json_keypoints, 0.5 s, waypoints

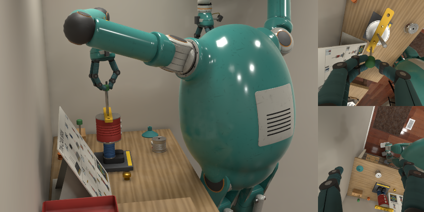R 308 -182 380, 0 -1 -100, -99 17 0, 126, tips 0 -75 146, 12 74 147, -12 74 147. L 265 337 314, -16 3 -99, -14 -99 -1, 12, tips 0 15 145, 12 -15 146, -12 -14 147. Base. Camera -1256 1324 745, 75 -60 -27, -63 -78 -2
{"right": {"points": [308.6, -181.0, 499.6, 380.4, -194.6, 379.7, 236.5, -169.5, 379.6], "thumb": [0.0, -74.9, 145.6], "index": [11.5, 73.6, 146.7], "middle": [-11.5, 73.6, 146.7]}, "left": {"points": [283.8, 333.2, 432.7, 262.3, 320.6, 314.2, 267.0, 352.7, 314.4], "thumb": [0.0, 15.5, 144.9], "index": [11.5, -14.7, 146.1], "middle": [-11.5, -13.6, 146.5]}, "base": [0.0, 0.0, 0.000]}

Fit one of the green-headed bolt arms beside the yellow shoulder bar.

{"right": {"points": [308.3, -181.0, 499.7, 380.2, -194.6, 379.8, 236.2, -169.5, 379.7]}, "left": {"points": [267.2, 335.0, 418.0, 248.5, 330.1, 299.2, 251.4, 349.9, 299.6], "thumb": [0.0, -6.6, 134.4], "index": [11.5, 2.2, 139.2], "middle": [-11.5, 4.8, 138.9]}}
